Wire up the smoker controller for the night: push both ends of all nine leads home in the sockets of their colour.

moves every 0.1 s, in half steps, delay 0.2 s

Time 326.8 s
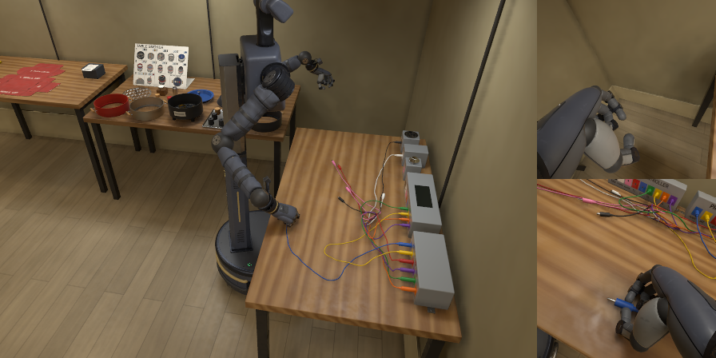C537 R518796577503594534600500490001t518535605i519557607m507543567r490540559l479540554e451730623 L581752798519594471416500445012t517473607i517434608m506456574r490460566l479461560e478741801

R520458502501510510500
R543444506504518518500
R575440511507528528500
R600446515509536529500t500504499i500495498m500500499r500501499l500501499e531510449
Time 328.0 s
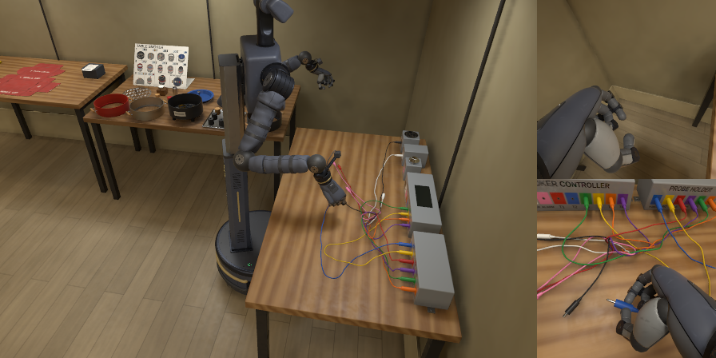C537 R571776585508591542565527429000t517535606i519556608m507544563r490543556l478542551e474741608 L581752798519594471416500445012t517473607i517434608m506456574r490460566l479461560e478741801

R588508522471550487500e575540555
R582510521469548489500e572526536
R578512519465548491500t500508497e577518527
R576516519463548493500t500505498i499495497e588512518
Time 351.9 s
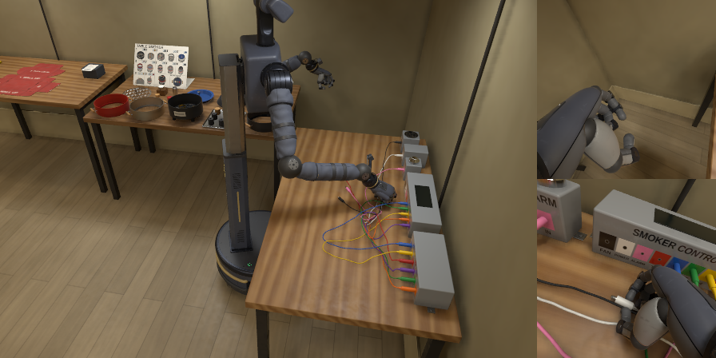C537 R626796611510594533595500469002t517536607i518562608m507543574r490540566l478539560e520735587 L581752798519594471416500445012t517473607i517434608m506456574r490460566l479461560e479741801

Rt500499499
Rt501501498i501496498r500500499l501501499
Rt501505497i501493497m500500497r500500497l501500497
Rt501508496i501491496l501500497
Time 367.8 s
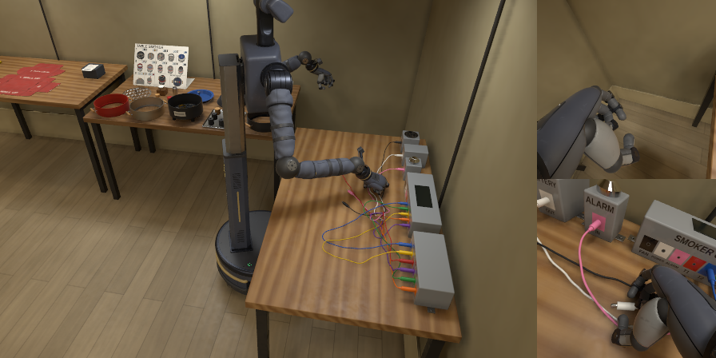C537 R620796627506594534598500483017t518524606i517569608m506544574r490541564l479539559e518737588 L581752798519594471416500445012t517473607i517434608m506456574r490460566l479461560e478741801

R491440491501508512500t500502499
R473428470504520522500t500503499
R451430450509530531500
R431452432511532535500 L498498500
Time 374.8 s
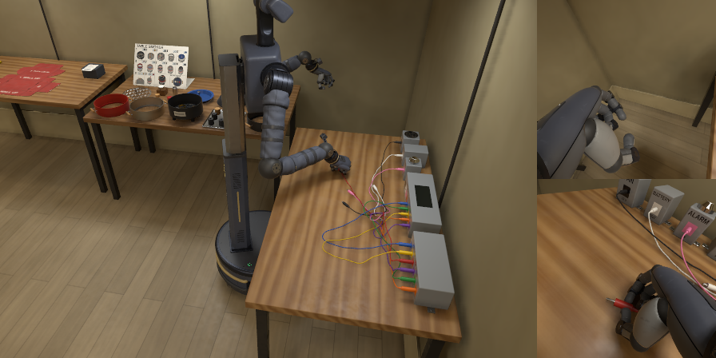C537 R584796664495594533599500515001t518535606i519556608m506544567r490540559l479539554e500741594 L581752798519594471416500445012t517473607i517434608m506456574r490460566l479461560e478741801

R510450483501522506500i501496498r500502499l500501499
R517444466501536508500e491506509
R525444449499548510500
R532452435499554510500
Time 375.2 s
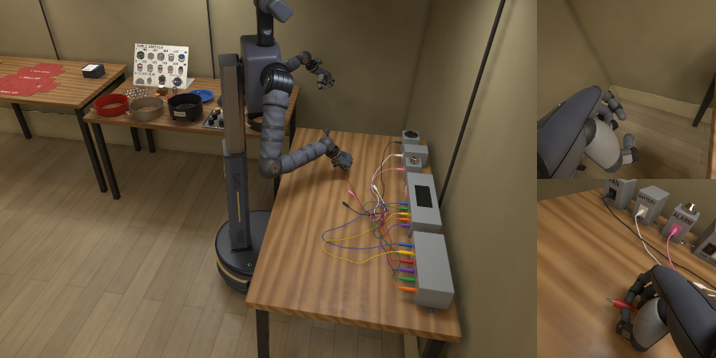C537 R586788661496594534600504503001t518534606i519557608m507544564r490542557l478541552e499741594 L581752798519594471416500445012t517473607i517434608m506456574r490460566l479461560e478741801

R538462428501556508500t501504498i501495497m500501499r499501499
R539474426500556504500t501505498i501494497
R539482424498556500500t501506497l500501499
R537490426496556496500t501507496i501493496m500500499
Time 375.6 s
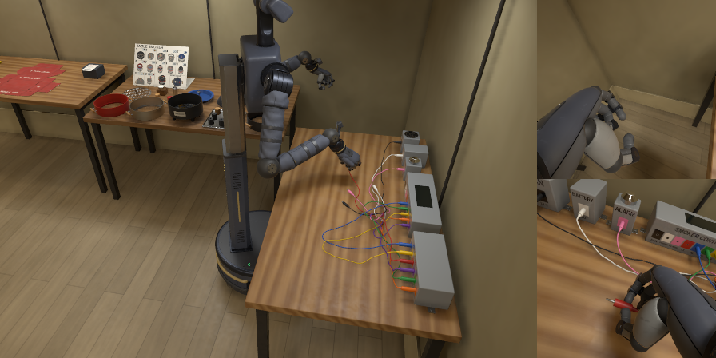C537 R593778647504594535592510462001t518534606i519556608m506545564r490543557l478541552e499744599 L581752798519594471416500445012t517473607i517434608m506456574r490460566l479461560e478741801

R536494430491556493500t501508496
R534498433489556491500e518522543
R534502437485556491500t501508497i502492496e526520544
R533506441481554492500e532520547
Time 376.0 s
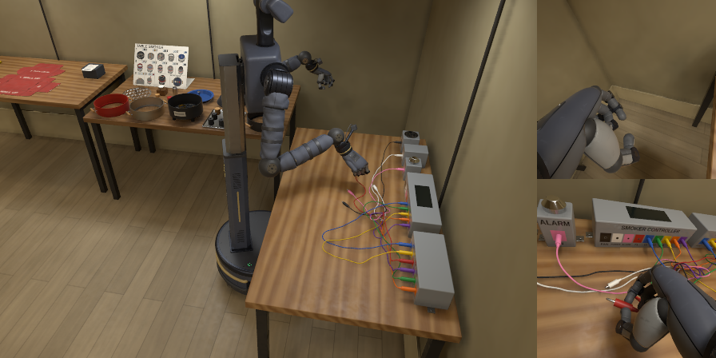C537 R602776630521594526568505427001t518535606i519556607m507545563r490543556l478542551e500749608 L581752798519594471416500445012t517473607i517434608m506456574r490460566l479461560e478741801

R531508445479552492500
R531512447477552492500
R532516451475552492500
R534520453473550494500
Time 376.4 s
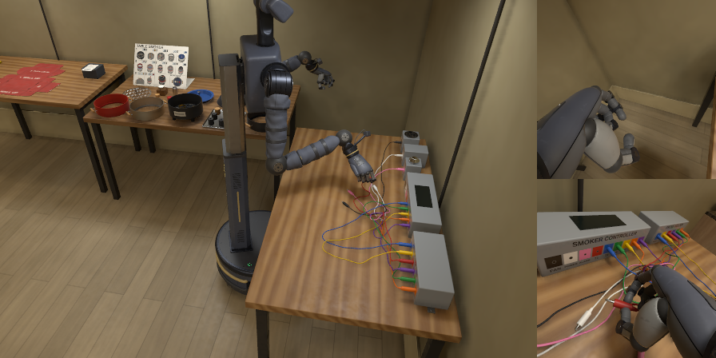C537 R609777616533594502532491406001t518535606i520556608m507545563r490543556l478542551e507754618 L581752798519594471416500445012t517473607i517434608m506456574r490460566l479461560e478741801

R534522457474548498500e573500531
R531522467476542500500e577490509
R526520476480534500500i500493496r500500499e569486504
R522520482486524499500t501505498i499495498
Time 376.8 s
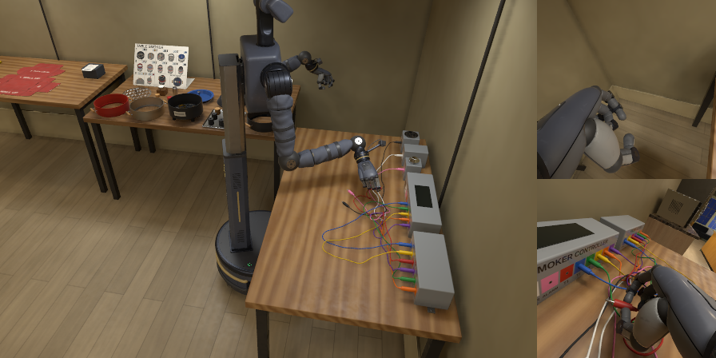C537 R616782604531591472495472404001t518535606i520556608m507545563r490543556l478542551e521755627 L581752798519594471416500445012t517473607i517434608m506456574r490460566l479461560e478741801

R517518490492514501500t501504498i499496498
R510510497m500500501r500500501
R504502500500502500500i501496498l501499501
hold
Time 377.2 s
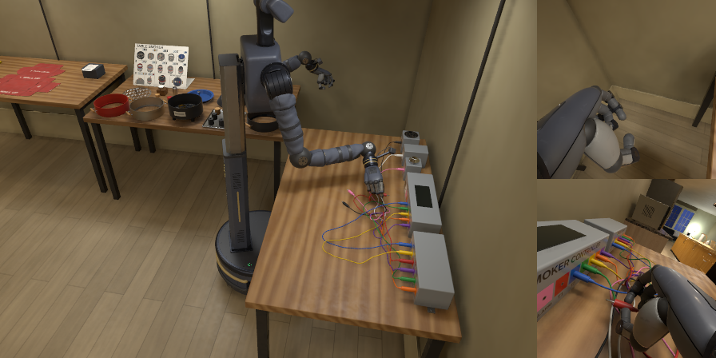C537 R620786600525588459480463409001t518534606i519556608m507545563r490543556l478542551e533753629 L581752798519594471416500445012t517473607i517434608m506456574r490460566l479461560e478741801

hold
R512504497500500500500
R526506494500502498500
R541506492500504498500
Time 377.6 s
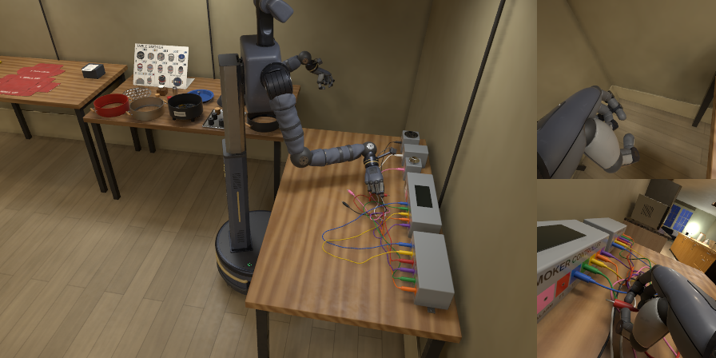C537 R621786600525588459480463409001t518534606i519556608m506545564r490543557l478541552e534753629 L581752798519594471416500445012t517473607i517434608m506456574r490460566l479461560e478741801

R553508489500504498500
R551506489500504498500
R541502492m500500501
R528500495
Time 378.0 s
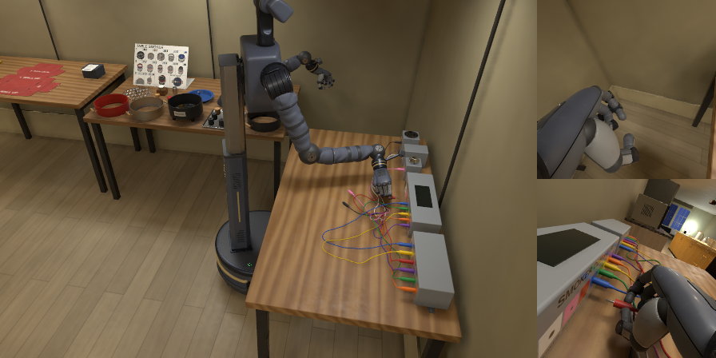C537 R631787598525587457477463410001t518534606i519556608m506545564r490543557l478541552e543749631 L581752798519594471416500445012t517473607i517434608m506456574r490460566l479461560e478741801

R516500497t501504499
R510500499
R508498499
R508500499
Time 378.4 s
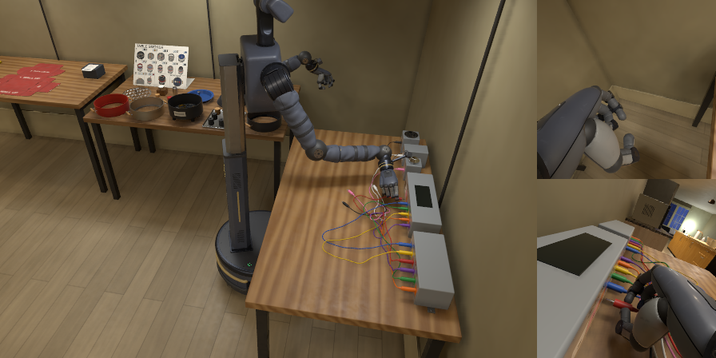C537 R636788597525587457476463410001t518534606i519556608m506545564r490543557l478541552e550746633 L581752798519594471416500445012t517473607i517434608m506456574r490460566l479461560e478741801

R508500497
R508498497
R508498497t501505498i501495497
R508500499m500500499
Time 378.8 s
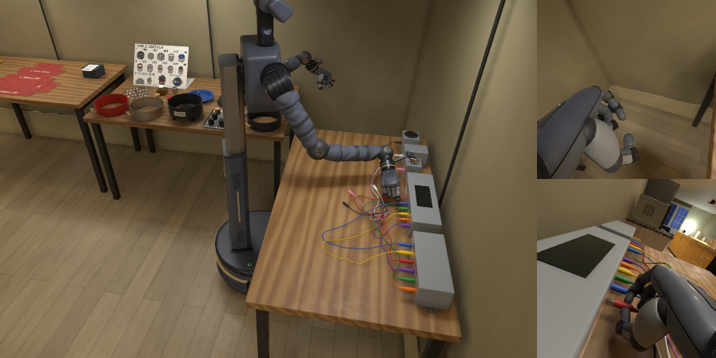C537 R638788597525587457476463410001t518534606i519556608m506545564r490543557l478541552e552745633 L581752798519594471416500445012t517473607i517434608m506456574r490460566l479461560e478741801

Rt501506497i501494496r500500499
Rt502507497i501493496l500501499
Rt502508497i501492496m500500499
Rt502508496i502491495
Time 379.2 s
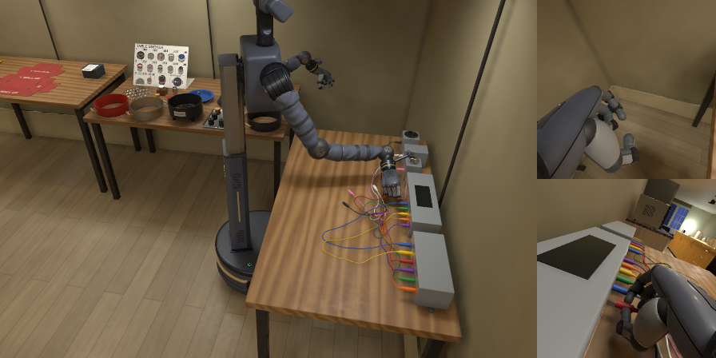C537 R638787597525587457476463410001t517535606i519556608m506545564r490543557l478541552e553744633 L581752798519594471416500445012t517473607i517434608m506456574r490460566l479461560e478741801

hold
R502500498t502510495i502490494
R494500501t502514493i502486491
R484500503
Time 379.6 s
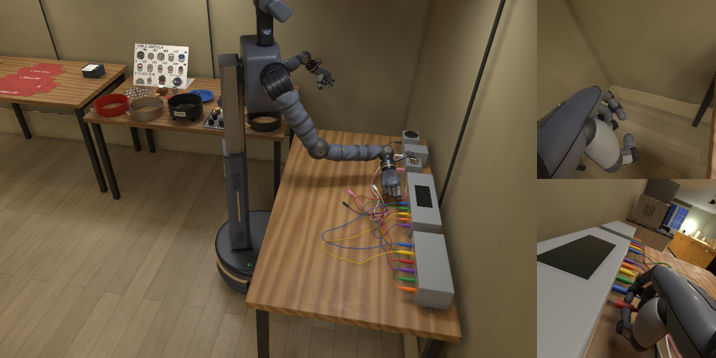C537 R638787597525587457476463410001t518535606i519556608m507545563r490543556l478542551e553744633 L581752798519594471416500445012t517473607i517434608m506456574r490460566l479461560e478741801

R474502504t502513493i502487492
R470500505t502508496i501491495r500501499
R478500504t501506497i500493496
R492500501
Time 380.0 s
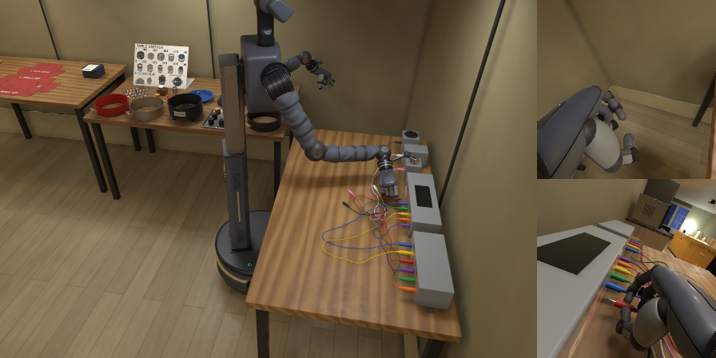C537 R635788597525587457476463410000t518535606i520556608m507545563r490543556l478542551e549746633 L581752798518594471416500445012t517473607i517434608m506456574r490460566l479461560e478741801

R500500498
Rt501507497
R502500500
R510496501498492500500
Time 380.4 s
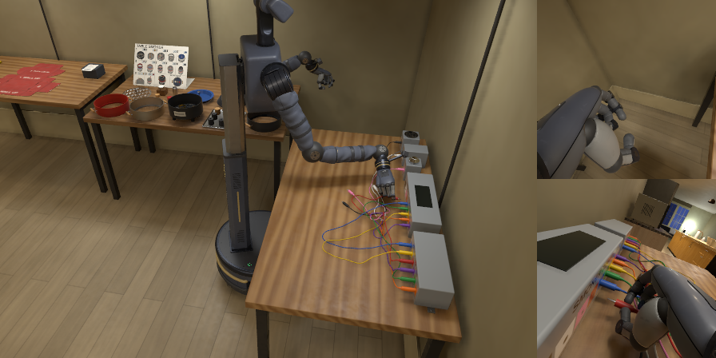C537 R633788598525587457476463410000t518535606i519556608m507545563r490543555l478542551e547748632 L581752798519594471416500445012t517473607i517434608m506456574r490460566l479461560e478741801

R518494500498484502500
R520496496500488502500
R516500495500494500500
R512500497
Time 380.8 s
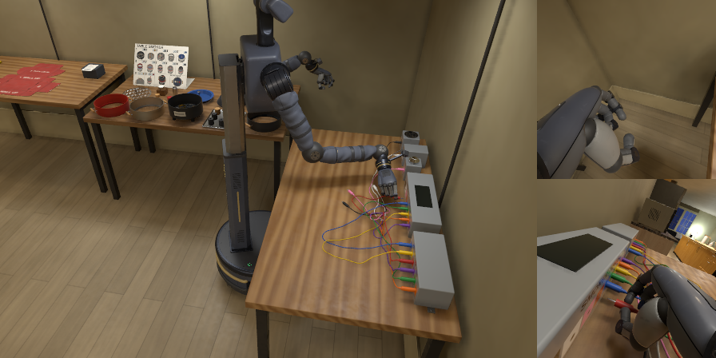C537 R635787598527587459483462409000t518535606i519556608m507545563r490543555l478542551e547748631 L581752798519594471416500445012t517473607i517434608m506456574r490460566l479461560e478741801

R510500499
R508500499
R506500499
R508498499
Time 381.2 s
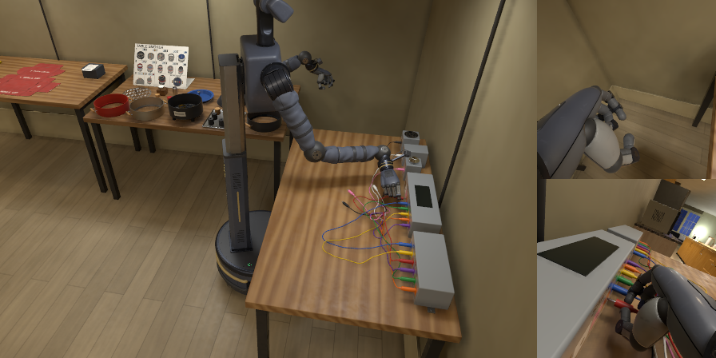C537 R638787597528587459484462409000t518535606i519556608m507545563r490543555l478542551e548747631 L581752798519594471416500445012t517473607i517434608m506456574r490460566l479461560e478741801

R508500499
Ri502492496
Rt501509496i502491494
R504500498t501510495i502489493
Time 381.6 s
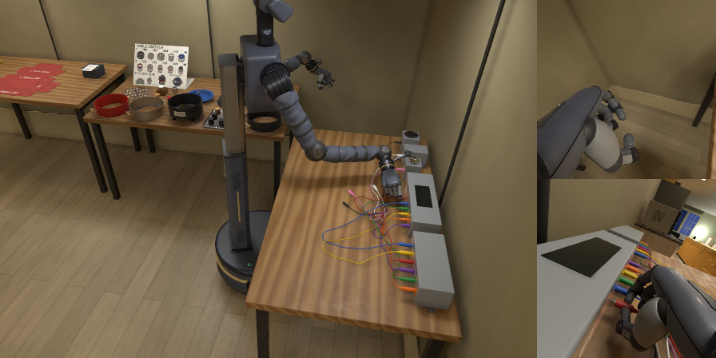C537 R639787597528587459484462409000t518535606i519556608m507545563r490543555l478542551e550746631 L581752798519594471416500445012t517473607i517434608m506456574r490460566l479461560e478741801

Rt502512494i502488492
Rt502513493i502486491
Rt503515492i502485490
Rt503518490i503483488r500500501
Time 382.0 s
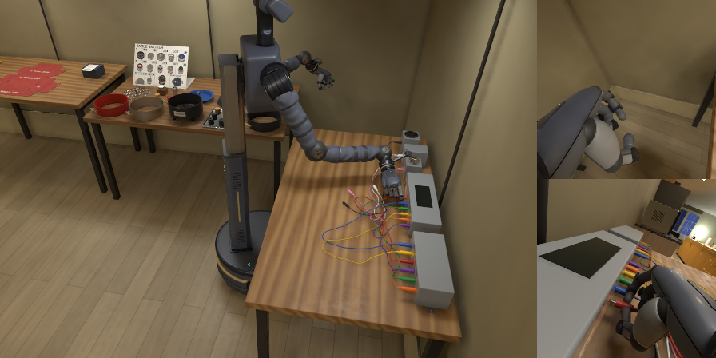C537 R639787596528587459484462409000t518535606i520556608m507545563r490543555l478542551e550746631 L581752798519594471416500445012t517473607i517434608m506456574r490460566l479461560e478741801

R504500502t504524484i505478482
Rt505525483i506477481
R508500501i506476480
R512500501r500500499
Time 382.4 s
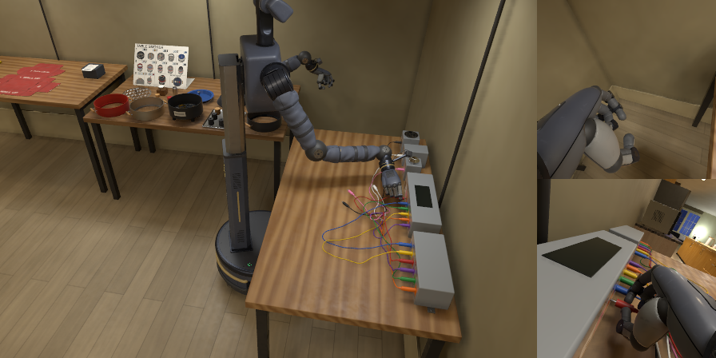C537 R639787597528587459484462409000t518536606i519556608m507545563r490543556l478542551e550746631 L581752798519594471416500445012t517473607i517434608m506456574r490460566l479461560e478741801

R518498500
R522498498
R526494498
R528494497
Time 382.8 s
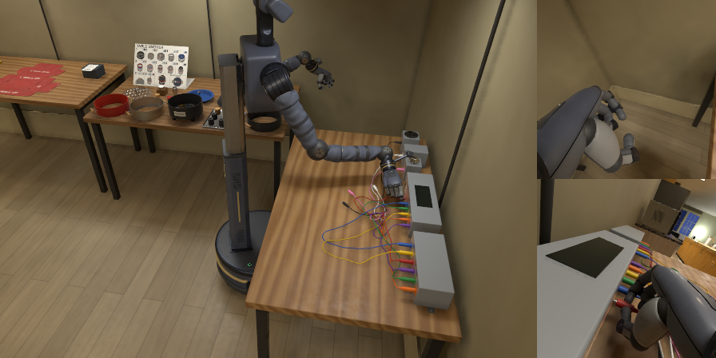C537 R641787597527587459484462409000t518536606i518556608m507545563r490543556l478542551e552745632 L581752798519594471416500445012t517473607i517434608m506456574r490460566l479461560e478741801

R530496499t505525483i506476481
R526496500
hold
hold
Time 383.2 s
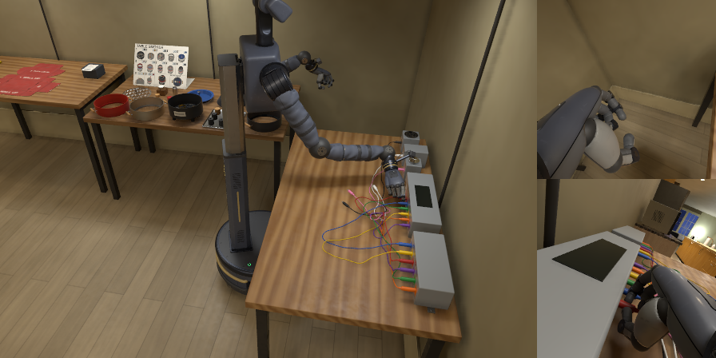C537 R642787596527587459483462409000t516537606i518556609m507545563r490543556l478542551e555743632 L580751798519594471416500445012t517473607i517434608m506456574r490460566l479461560e478741801

hold
R514496499
R506496499
R500498502
R498498502
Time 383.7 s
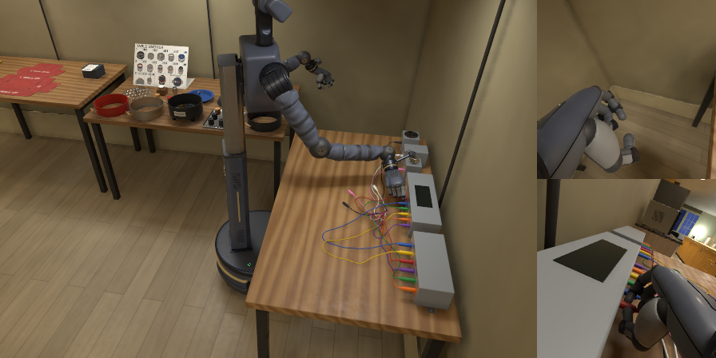C537 R643787596527587459483462409000t515537606i518556609m507545563r490543556l478542551e555743632 L580751798519594471416500445012t517473607i517434608m506456574r490460566l479461560e478741801

R498498502
R498498502 L500500500
hold
hold
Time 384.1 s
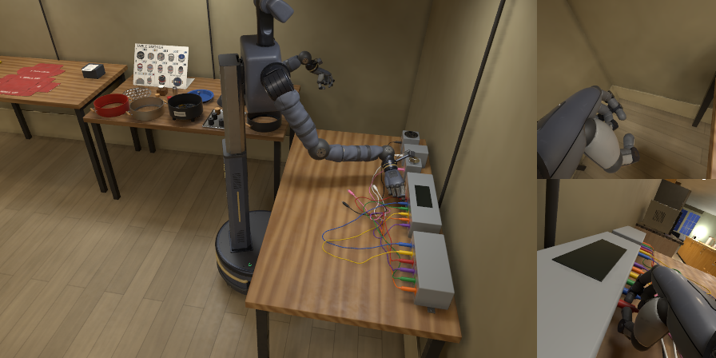C537 R642787596528587459484462409000t516537606i518556609m507545563r490543556l478542551e553744632 L581752798519594471416500445012t517473607i517434608m506456574r490460566l479461560e478741801

R500498500t503519488i504480486
Rt501507496i502492496
R502498500t500499500i500501500
Rt500498500i499502500
Rt500497500i499503500
R500500500t500496501i499504500
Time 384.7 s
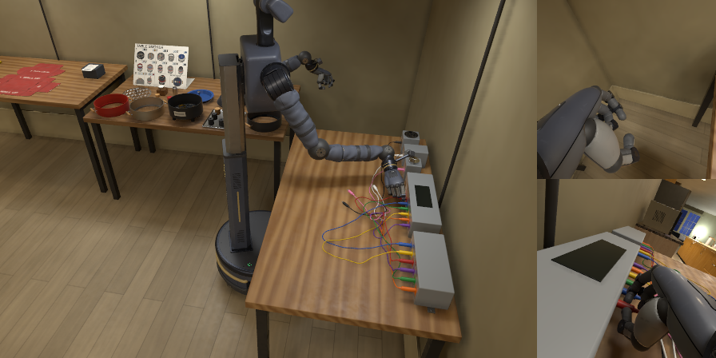C537 R642787596528587459484462409000t516536606i519557609m507545563r490543556l478542551e553744632 L581752798519594471416500445012t517473607i517434608m506456574r490460566l479461560e478741801

R494494505t501491502i499509499m500499505r500498504l500498504
R487484507502500502500t501495501i499507499m500499506l500499503
R479468514508494501500t501498499i500504499m500500506r500498507l501498505e468516481 L498500502
R469452517516486501500i500500499m500500506r500500504l500500503
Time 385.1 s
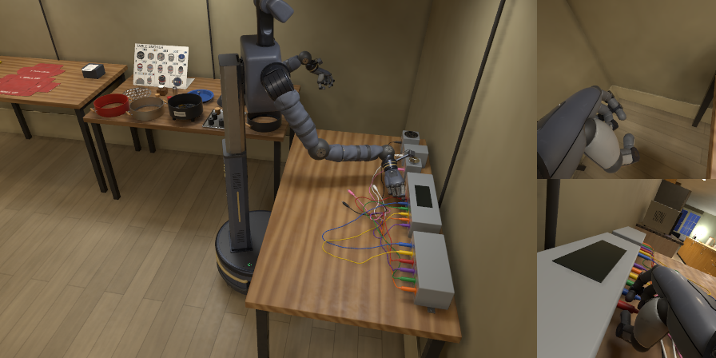C537 R642786597528587459484462409009t516530607i518563609m507544564r490543557l478541552e552745632 L581752798518594471416500445012t517473607i517434608m506456574r490460566l479461560e478741801

R451450515526476502500m500500505r500500504l500500503
R439452512532466501500l500500502
R433462512530456501500r500500502
R431474512524448504500m500500501l500500501
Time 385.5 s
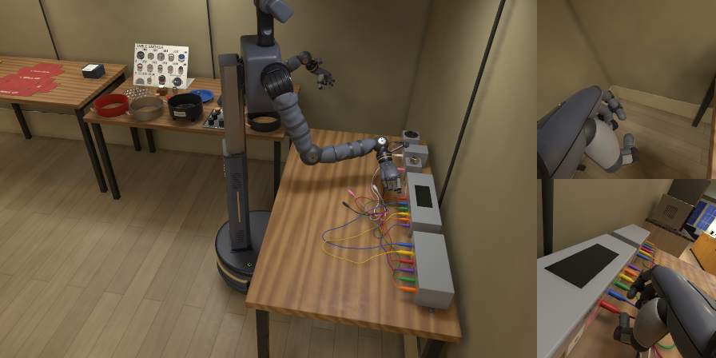C537 R635777601531591473495474404012t517528607i517566608m507544572r490541563l478540557e542749627 L581752798518594471416500445012t517473607i517434608m506456574r490460566l479461560e478741801

R437486514520444504500r500499501e403496433
R445494511516442504500r500499501l501500501e411484426
R451500511512442503500l501499501e417474427
R455504510508442503500
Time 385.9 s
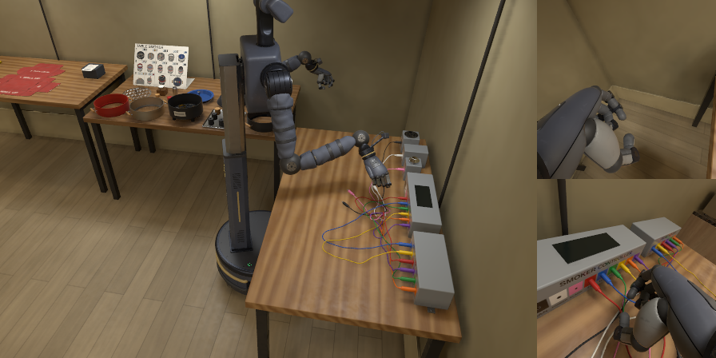C537 R620772605532595504532493405012t517528606i517566608m507544574r490541565l478540558e520752614 L581752798519594471416500445012t517473607i517434608m506456574r490460566l479461560e478741801

R459508508506440503500
R463510507504440502500
R469514507504440502500
R470518507504440502500
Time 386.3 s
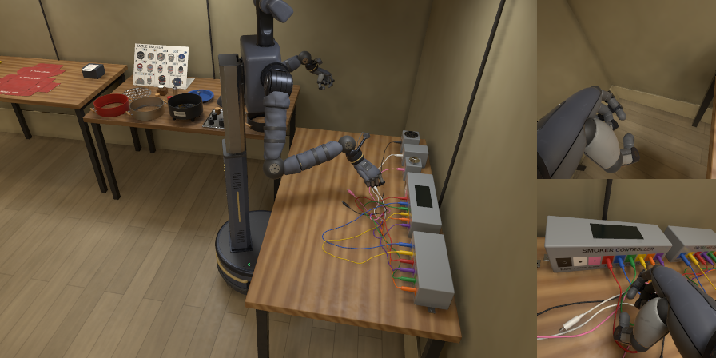C537 R610773608523595523570500429012t517528606i517566608m507544574r490540566l479539559e503744598 L581752798519594471416500445012t517473607i517434608m506456574r490460566l479461560e478741801

R472520507502442502500
R476520506502442500500
R478524506502440500500
R480526506502440500500
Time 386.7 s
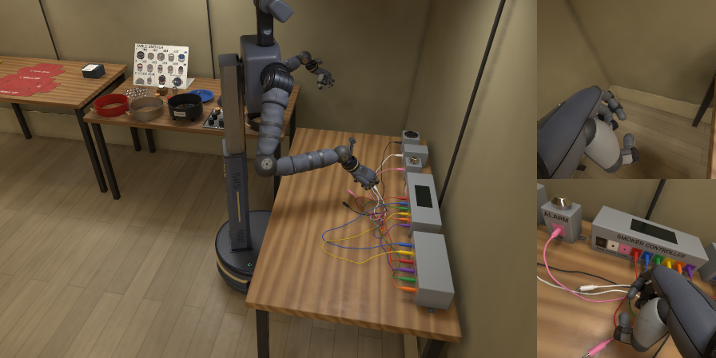C537 R602776610509594532595502468012t517528606i517566608m507544574r490540566l479539559e496731583 L581752798519594471416500445012t517473607i517434608m506456574r490460566l479461560e478741801

R482526506502440500500
R484526503502440498500e540468478
R488524503502446498500e532502499
R492520505502454498500
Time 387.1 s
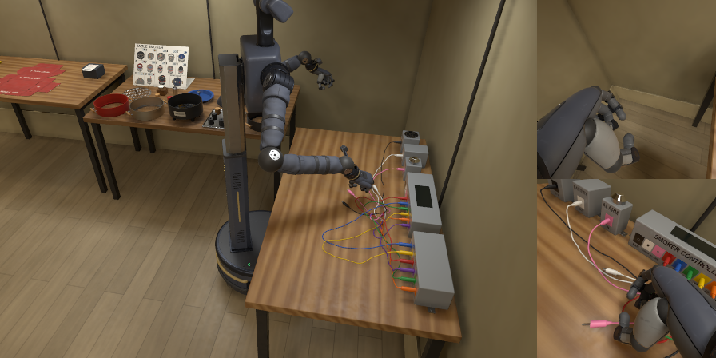C537 R597781612494594534599502513012t517528606i517566608m507544574r490540566l479539559e503714570 L581752798519594471416500445012t517473607i517434608m506456574r490460566l479461560e478741801

R494518505502464498500
R496518504500474500500
R498512502500486500500
hold
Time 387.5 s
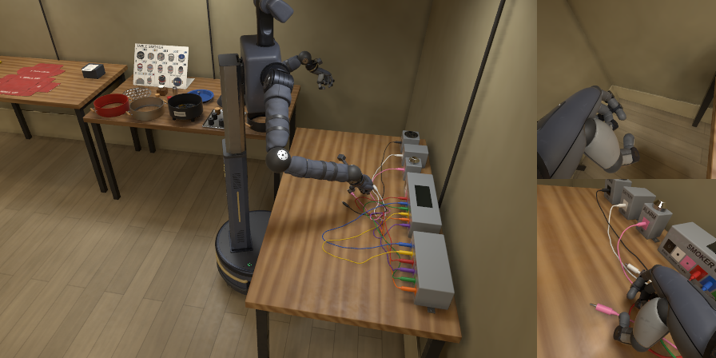C537 R595786612484594531588500547012t517528606i517566608m507544574r490540566l479539559e509717571 L581752798519594471416500445012t517473607i517434608m506456574r490460566l479461560e478741801

hold
R500500500
hold
R495506509
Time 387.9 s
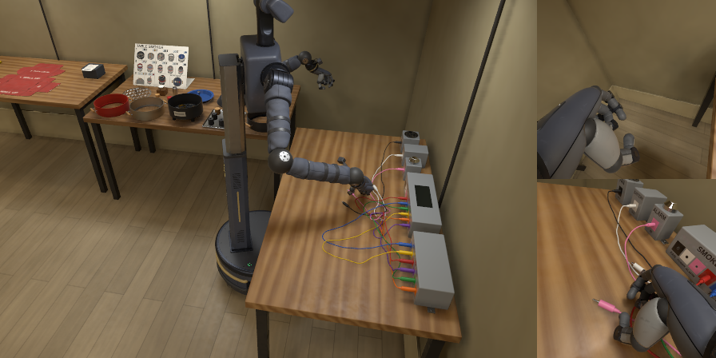C537 R595788612482594530585500552012t517528606i517566608m507544574r490540566l479539559e510718572 L581752798519594471416500445012t517473607i517434608m506456574r490460566l479461560e478741801

R488512519498504500500
R486526523498506500500
R486538523500506498500
R491534515
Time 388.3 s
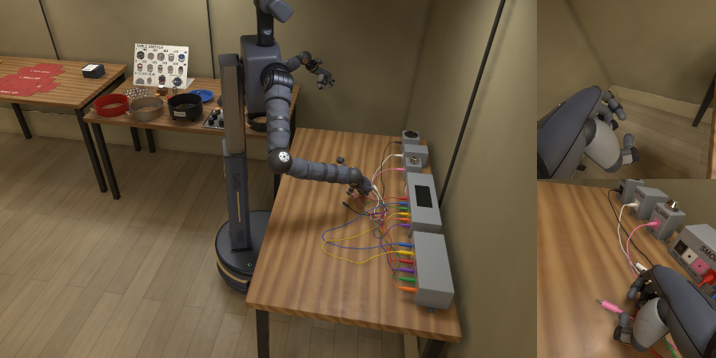C537 R593789614482594529586500551012t517528606i517566608m507544574r490540566l479539559e509719572 L581752798519594471416500445012t517473607i517434608m506456574r490460566l479461560e478741801

R496524504500502500500
hold
R500504500
hold
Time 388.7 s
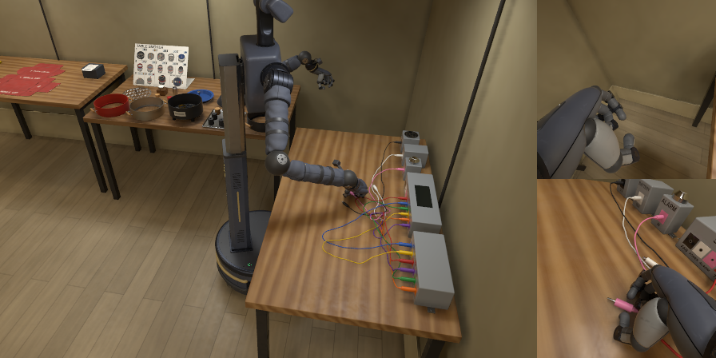C537 R592796618484594530587500548012t517528606i517566608m507544574r490540566l479539559e507723575 L581752798519594471416500445012t517473607i517434608m506456574r490460566l479461560e478741801

hold
Rt500505500i501495500
hold
Ri501495500
R500502500i500495500
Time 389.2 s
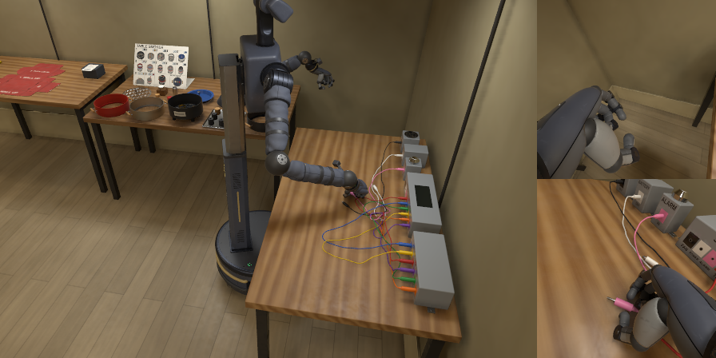C537 R592796617484594530588500548009t518530606i518564608m507544574r490540566l479539559e508723575 L581752798519594471416500445012t517473607i517434608m506456574r490460566l479461560e478741801

hold
Rt499502501i500496501
Rt500503500i501495500
Rt500499500i500499500
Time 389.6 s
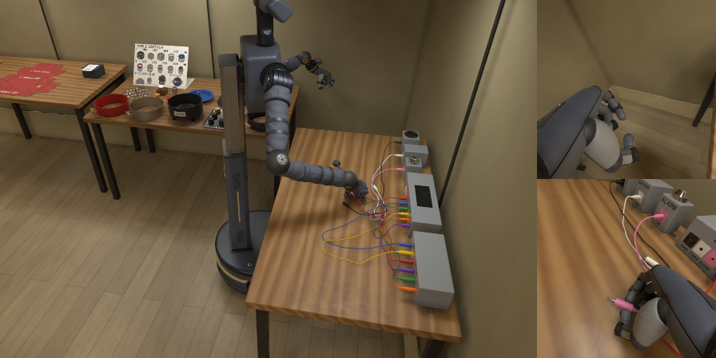C537 R592796618484594530588500548003t518533606i518558608m507544574r490540566l479539559e508723575 L581752798519594471416500445012t517473607i517434608m506456574r490460566l479461560e478741801

Rt500502498i500497498m500500499r500500499l500500499
Rt500506497i501495496m500500497r500500497l500500497
Rt501508496i502493496l501500497
Rt500506497i501495497m500500497r500500497
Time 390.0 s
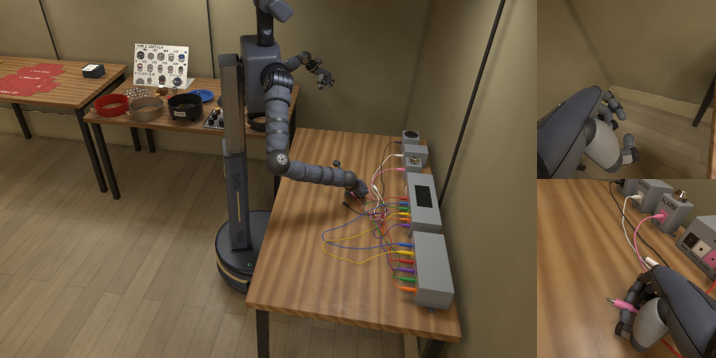C537 R592796618484594530588500548002t518534606i519557607m507544574r490540565l479539559e508723575 L581752798519594471416500445012t517473607i517434608m506456574r490460566l479461560e478741801

Rt500504499i500496499m500500497r500500497l501501498
Rt500502500m500500497r500500497l500500498
Rt500503499m500500497r500500497l500500498
R500500500t501506497i501494497m500500497r500501497l500500498
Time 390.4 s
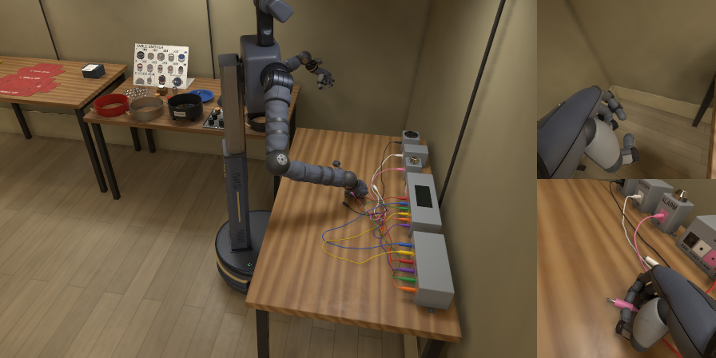C537 R592796618484594530588500548000t518535605i519556607m507544569r490540561l479540555e507723575 L581752798519594471416500445012t517473607i517434608m506456574r490460566l479461560e478741801

R498494502t501510495i502490495m500500497l500501498
R499484506498504502500i502490494m500500497
R501468512496510504500t501506497i501494497m500500497r499501498l500501499
R502456524497520508500t501505498m500501498l500501499
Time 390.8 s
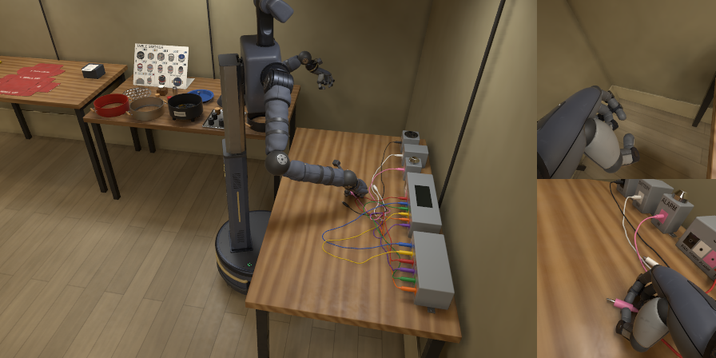C537 R591795618484594530588500548000t518535606i519556607m507544565r491541558l479540553e507722575 L581752798519594471416500445012t517473607i517434608m506456574r490460566l479461560e478741801

R508448541497536512500t501506497l500501499e497488492
R515450549495546513500r500501499e495516511
R527460548497552508500t501508496i502493496r500502499
R538468537498556504500t501509495i502491495
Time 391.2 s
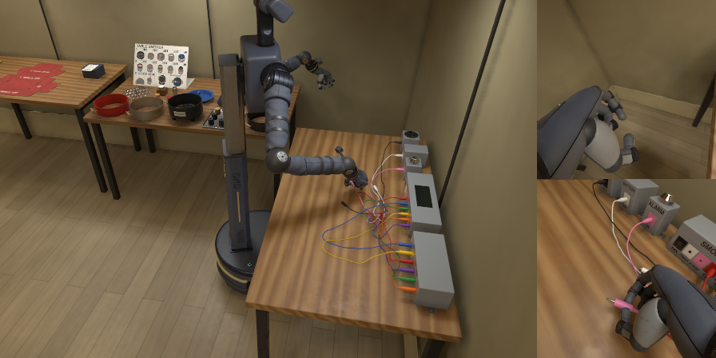C537 R593786625483594530595508529001t518535606i519556607m507545563r490541557l478541551e507718572 L581752798519594471416500445012t517473607i517434608m506456574r490460566l479461560e478741801

R546478520500556500500t501511495i502490494
R547486504500556496500t501512494i501489493
R541494490497556494500t502514493i501487492
R534498481497554492500
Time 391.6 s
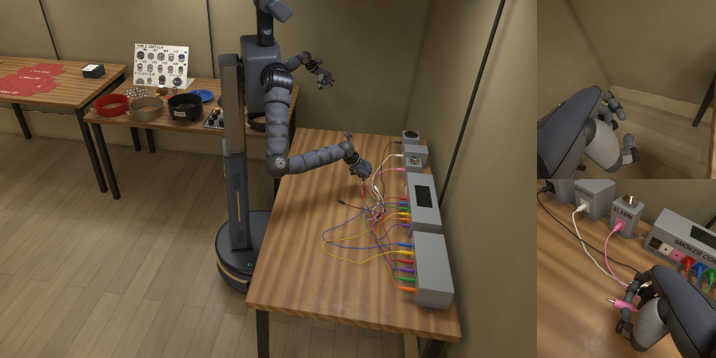C537 R602779631495594534599510488000t518535606i521556608m507545563r490543556l478542551e507730581 L581752798519594471416500445012t517473607i517434608m506456574r490460566l479461560e478741801

R528502477495554490500
R524506474491554489500
R520506474489554489500
R516508474489552489500
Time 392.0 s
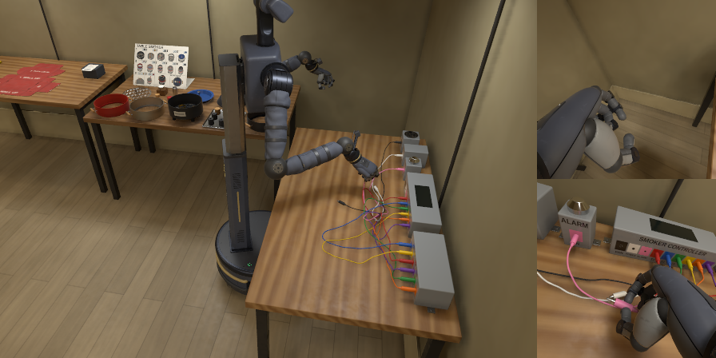C537 R610779627515594530586503449000t518535606i519555608m507545563r490543556l478542551e506742594 L581752798519594471416500445012t517473607i517434608m506456574r490460566l479461560e478741801

R516508476487552489500
R516508476485552491500
R514508479483552492500e529524572
R514510481483552492500e536518567
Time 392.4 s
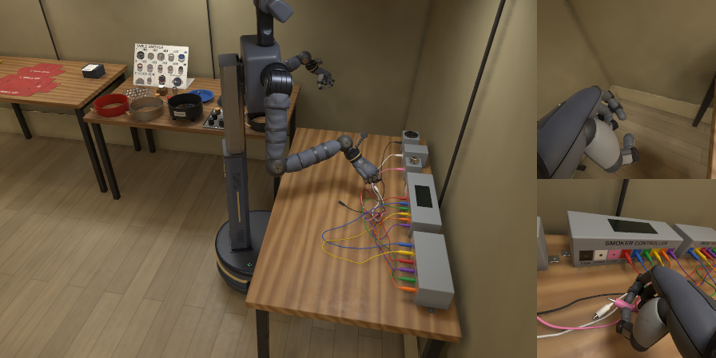C537 R614780620532594513558491419000t518535606i519555608m507545563r490543556l478542551e507751611 L581752798519594471416500445012t517473607i517434608m506456574r490460566l479461560e478741801

R516512480483552494500e549512554
R516512480482552496500e565502524
R516510480480552498500e572496521
R516510480482548500500e570494538
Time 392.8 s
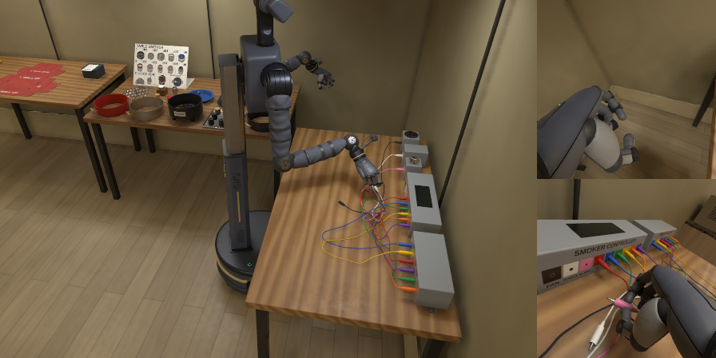C537 R618782615537592487521478405000t518535606i519555608m507545563r490543556l478542551e515755625 L581752798519594471416500445012t517473607i517434608m506456574r490460566l479461560e478741801

R515510487486542499500e562492542
R513510491488532499500t502510494i502491494m500500499
R513510493490522501500t502506497i501495497l500500499
R509510493494514503500t501505497
